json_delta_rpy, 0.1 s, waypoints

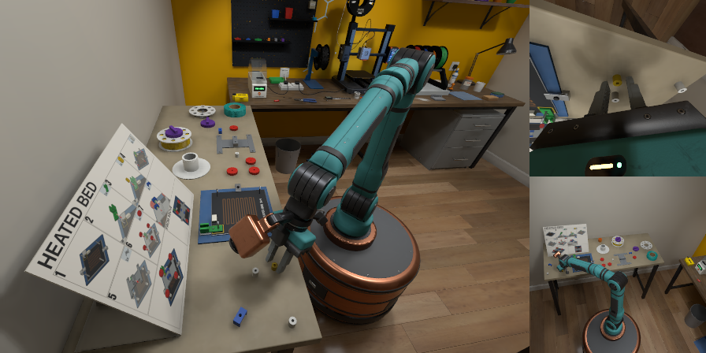R 417 547 24, 24 27 -93, -74 67 0, 30. Camera 424 906 563, 8 -79 -61, -99 -14 6

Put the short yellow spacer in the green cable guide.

{"arm": {"position": {"x": 0.1, "y": -0.3, "z": -6.4}, "rotation": {"roll": 0.1, "pitch": 0.0, "yaw": 0.0}}}
